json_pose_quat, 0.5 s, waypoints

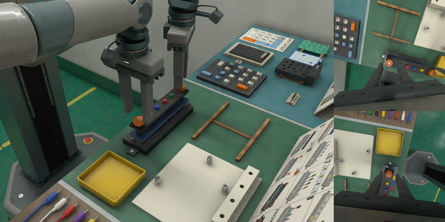R 504 -94 116, 0 0 -100, -100 3 0, 46. L 512 89 115, 0 0 -100, 34 -94 0, 46. Base. Camera 904 -568 622, -43 65 -63, 83 56 0
{"right": {"position": [0.504, -0.094, 0.116], "rotation": [0.001, -0.698, 0.716, 0.001], "gripper": 0.046}, "left": {"position": [0.512, 0.089, 0.115], "rotation": [0.000, -0.985, -0.174, 0.001], "gripper": 0.046}, "base": [0.000, 0.000, 0.000]}

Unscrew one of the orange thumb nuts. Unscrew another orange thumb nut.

{"right": {"position": [0.504, -0.093, 0.106], "rotation": [-0.001, -0.381, 0.925, 0.001], "gripper": 0.042}, "left": {"position": [0.512, 0.090, 0.101], "rotation": [0.001, -0.964, -0.265, 0.002], "gripper": 0.042}}
